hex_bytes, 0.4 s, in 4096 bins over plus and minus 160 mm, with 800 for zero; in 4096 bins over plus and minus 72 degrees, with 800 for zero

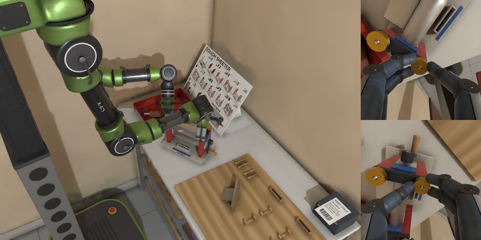R 90 1073 1031, -1 100 -2, -22 -2 -98, 15, tips 0 -17 144, 12 15 145, -12 16 146. L -59 1073 1121, 1 100 1, -5 1 -100, 15, tips 0 17 144, 12 -15 145, -12 -16 146. Base. Camera 1223, 0 69 73, 100 0 0

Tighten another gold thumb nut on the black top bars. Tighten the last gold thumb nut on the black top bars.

8097FB7E88077FD953DD880070F8628008978328008AF83F7F98007ED7F67FF953DE7800922878800746841800738846800800800
